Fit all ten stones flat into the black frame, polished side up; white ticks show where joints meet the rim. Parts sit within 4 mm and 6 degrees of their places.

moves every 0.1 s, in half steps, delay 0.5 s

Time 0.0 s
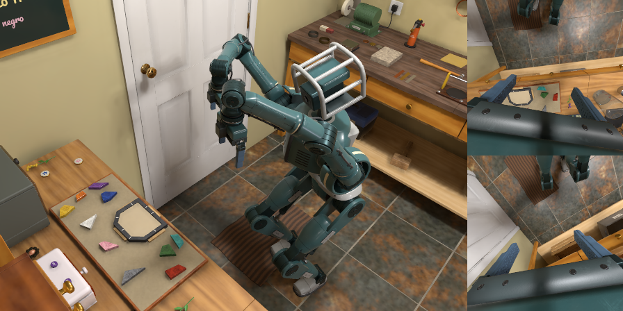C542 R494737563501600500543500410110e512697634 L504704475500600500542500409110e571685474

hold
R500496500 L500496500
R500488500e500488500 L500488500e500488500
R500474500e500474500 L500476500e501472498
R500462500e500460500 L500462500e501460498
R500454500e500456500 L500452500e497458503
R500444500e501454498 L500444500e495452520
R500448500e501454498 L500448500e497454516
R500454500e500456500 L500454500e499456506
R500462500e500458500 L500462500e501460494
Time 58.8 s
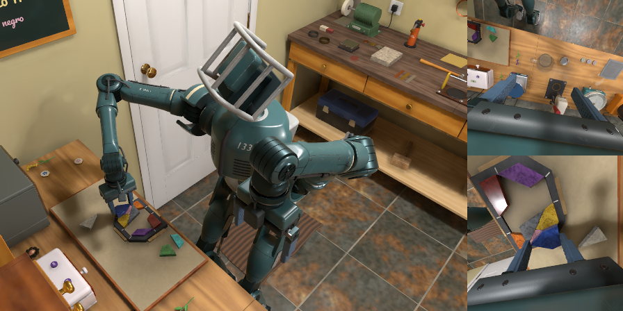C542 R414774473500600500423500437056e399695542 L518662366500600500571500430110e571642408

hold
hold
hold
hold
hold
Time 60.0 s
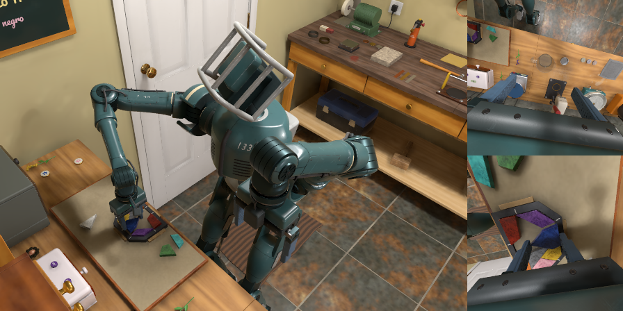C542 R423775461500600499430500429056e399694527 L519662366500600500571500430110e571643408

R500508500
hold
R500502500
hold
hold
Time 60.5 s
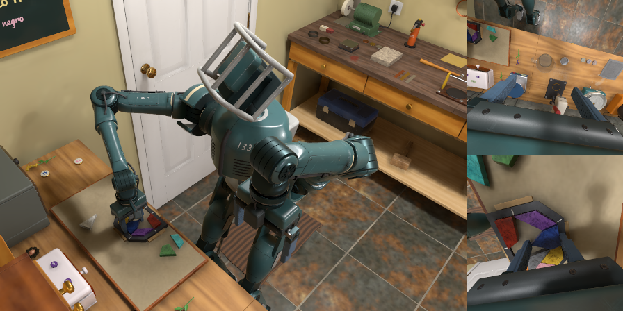C542 R423779461500600499430500429056e399696527 L519662366500600500571500430110e571643408

R500500500500502500510
R500500500500502500505
R500500500500500500500
hold
R500490500
R500474500
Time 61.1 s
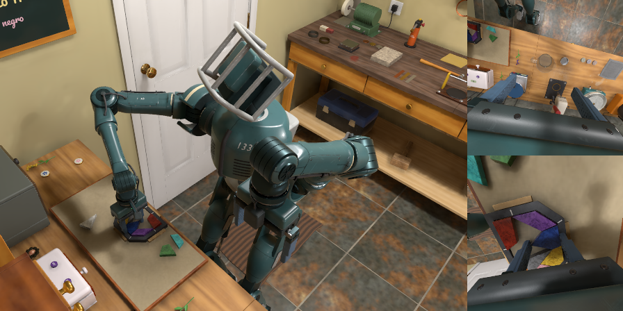C542 R423780461500600499430500429057e398696526 L519662366500600500571500430110e571643408

R512468492500502500500
R531478475500506500500
R554492458500508500503
R571498445500512500500e515494418
R581500436500514500500e525492403
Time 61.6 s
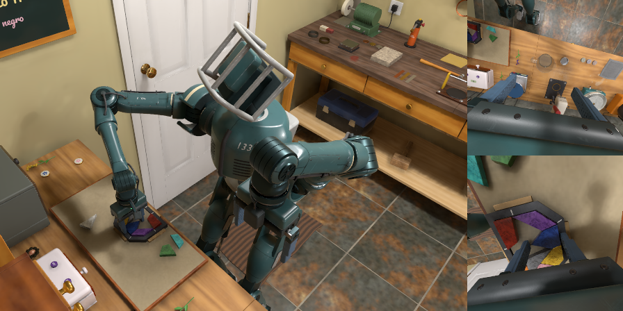C542 R423778461500600499430500429061e398696526 L518662366500600500571500430110e571643408

R584500435500514500500
R578500439500512500500
R568500449499510497500
R549500461498508499500
R533500474498506499500
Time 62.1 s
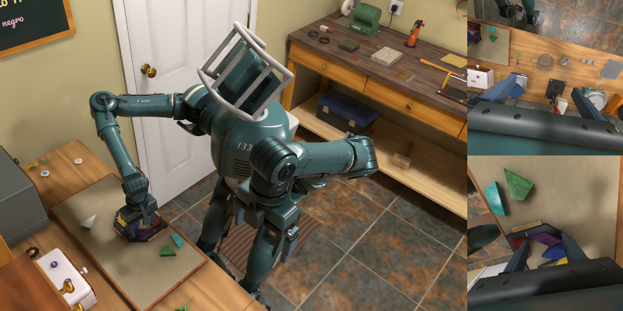C542 R438775450500600500424499435064e402693511 L518662366500600500571500430110e571643408

R518500485
hold
hold
hold
hold
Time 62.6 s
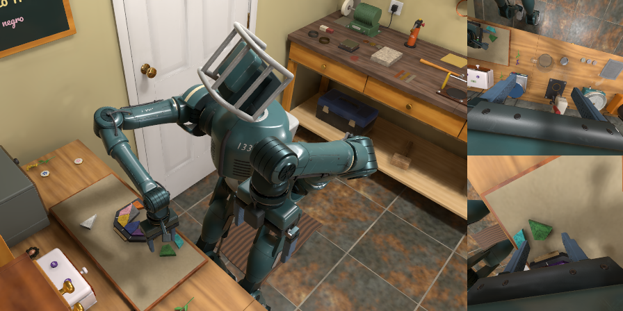C542 R452775439500600500419499442064e408694496 L519662366500600500571500430110e570643408

hold
R500520500500500500495
R497538501
R497538501500500500495
R498524499500500500500
R500512500
